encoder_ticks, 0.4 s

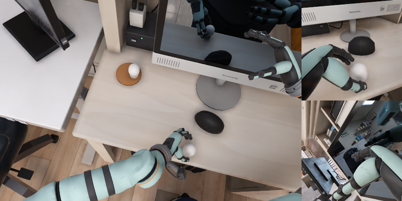R joints 3 73 51 142 62 -39 135, 468 -283 344, 54 84 5, 81 -54 24, 81, tips 13 -10 103, 18 89 104, 3 90 105. L joints 101 42 -79 122 -135 43 -100, 391 -130 48, -43 -49 -76, -76 65 1, 55, tips 13 -6 105, 18 -73 105, 3 -74 105. Torso joints 94. Camera 355 75 743, 30 -25 -92, -52 -85 6
2084,2884,2630,3663,2757,1605,3582,81,13,-10,103,18,89,104,3,90,105,3196,2525,1144,3441,511,2533,912,55,13,-6,105,18,-73,105,3,-74,105,94

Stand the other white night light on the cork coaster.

2084,2883,2629,3663,2757,1606,3582,81,13,-10,103,18,89,104,3,90,105,3184,2511,1141,3440,480,2542,926,54,13,-6,105,19,-73,105,3,-73,105,94
